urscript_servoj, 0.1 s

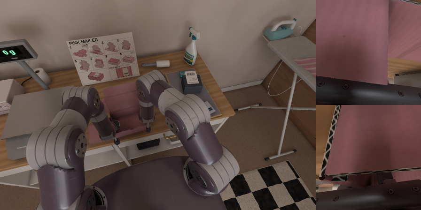R joints -20 53 36 87 27 -33 -10, 527 -81 844, 58 -4 -81, -3 100 -7, 30. L joints -12 50 43 91 12 -45 2, 508 130 848, 64 1 -77, -3 100 0, 7. Torso joints 812. Base. Camera 37 -20 1678, 52 -15 -84, -27 -96 0
servoj([-0.3537, 0.9328, 0.6261, 1.5114, 0.4699, -0.5757, -0.1778]) # right
rq_move(174) # right
servoj([-0.2130, 0.8689, 0.7577, 1.5830, 0.2177, -0.7828, 0.0303]) # left
rq_move(237) # left
set_torso([0.812])
set_base([0.000, 0.000, 0.0000])

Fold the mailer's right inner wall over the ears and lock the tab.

servoj([-0.3610, 0.9712, 0.6373, 1.4814, 0.4681, -0.6268, -0.1693]) # right
servoj([-0.2104, 0.8724, 0.7602, 1.5805, 0.2108, -0.7882, 0.0345]) # left
rq_move(251) # left
set_torso([0.811])
set_base([0.000, 0.000, -0.0002])
